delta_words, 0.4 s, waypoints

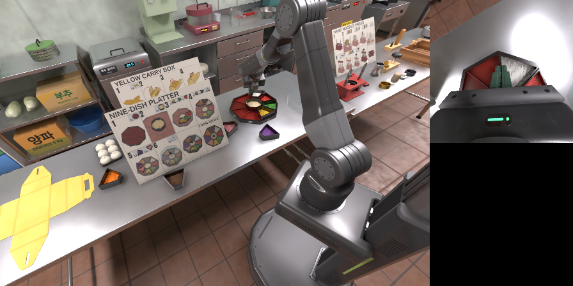R 160 620 971, -4 94 34, 99 0 11, 2. Base. Camera 670, -5 72 69, 100 7 0

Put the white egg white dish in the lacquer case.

R right 1 down 9 tipaway 0 close 2 B500501500
